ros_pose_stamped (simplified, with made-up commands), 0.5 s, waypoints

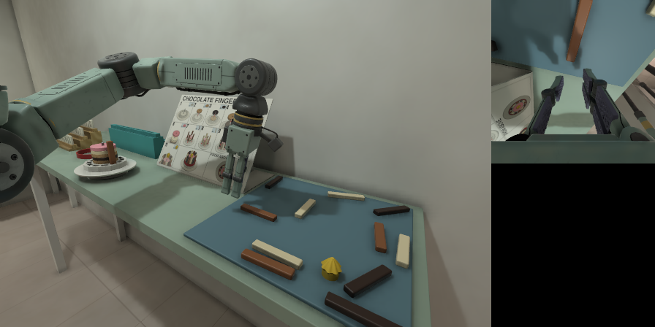R 546 -278 73, 0 19 -98, -100 0 0, 34. Base. Camera 82 -474 295, 89 33 -32, 35 -94 2
pose: {position: {x: 0.5461, y: -0.2775, z: 0.0725}, orientation: {x: -0.704, y: 0.704, z: 0.067, w: 0.065}}
gripper: {position: 0.0335}
base: {forward: 0.0000, left: 0.0000, turn_left: 0.000}

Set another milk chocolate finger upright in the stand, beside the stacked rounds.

pose: {position: {x: 0.5356, y: -0.3624, z: 0.0526}, orientation: {x: -0.614, y: 0.783, z: 0.064, w: 0.081}}
base: {forward: -0.0001, left: 0.0002, turn_left: 0.000}
